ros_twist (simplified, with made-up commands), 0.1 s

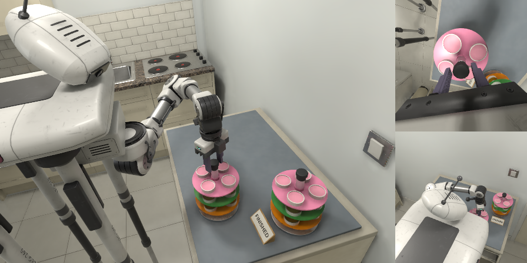R 499 -66 234, 0 0 -100, 86 50 0, 46. Base. Camera 363 -662 808, 13 81 -58, 97 -23 -11

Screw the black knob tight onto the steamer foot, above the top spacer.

twist: {linear: {x: 0.005, y: 0.004, z: 0.009}, angular: {x: 0.01, y: 0.02, z: 1.15}}
gripper: {position: 0.046}
cmd_vel: {linear: {x: 0.000, y: 0.000}, angular: {z: 0.00}}
